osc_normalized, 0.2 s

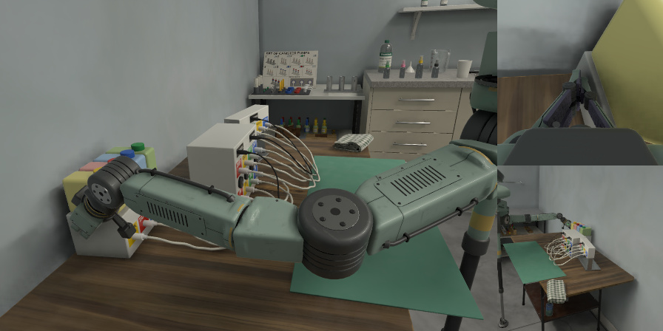R 1018 -184 840, 54 -53 -65, -49 -83 27, 0. Base. Camera 708 487 1229, -8 -92 -37, -99 11 -4

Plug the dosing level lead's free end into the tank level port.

[0.002, 0.010, 0.000, 0.000, 0.000, 0.000, 1.00, 0.001, 0.002, 0.003]
